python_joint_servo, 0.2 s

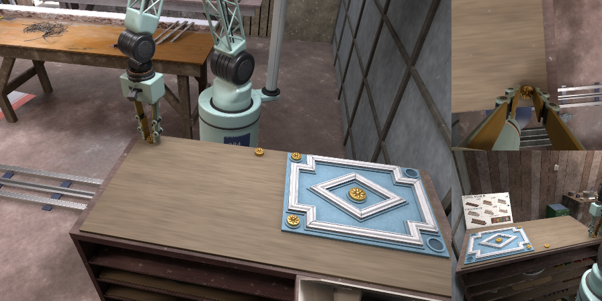R joints 59 14 141 -1 24 -19, 254 -377 43, 0 0 -100, -64 -77 0, 33. Torso joints 24. Base. Camera 1277 -378 786, -74 21 -64, 26 96 1
arm.servo_j([1.031, 0.246, 2.470, -0.011, 0.424, -0.333])
arm.gripper.move(0.033)
torso.move(0.024)
base.move(0.000, 0.000, 0.000)

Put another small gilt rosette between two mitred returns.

arm.servo_j([1.032, 0.243, 2.468, -0.010, 0.428, -0.333])
arm.gripper.move(0.025)
